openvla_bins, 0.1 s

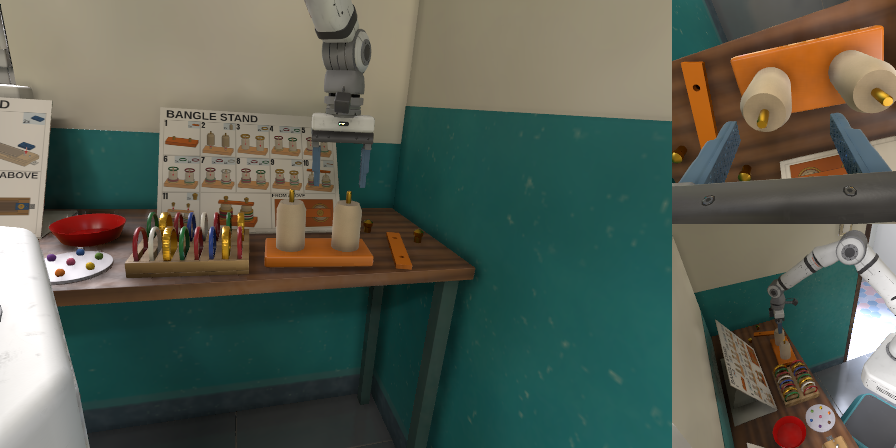R 7 -85 697, -5 94 34, -100 -3 -6, 77. Base. Camera 302, 7 -95 -32

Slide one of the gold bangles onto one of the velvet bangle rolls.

118 127 127 130 144 132 178 128 128 128
